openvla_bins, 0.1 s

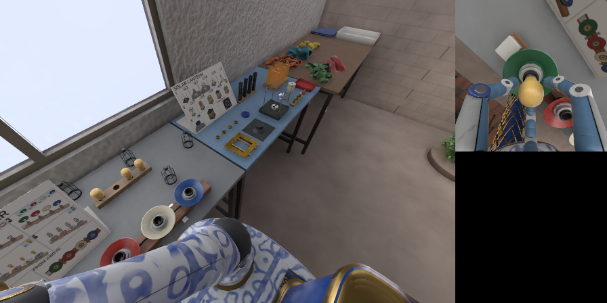R -469 420 495, -1 65 76, 33 -72 62, 48, tips 0 -32 147, 28 16 146, -28 15 146. Base. Camera 1602, 0 -65 -76

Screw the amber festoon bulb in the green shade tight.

128 128 128 129 101 97 89 128 128 128 128 128 128 128 128 128 128 128 128
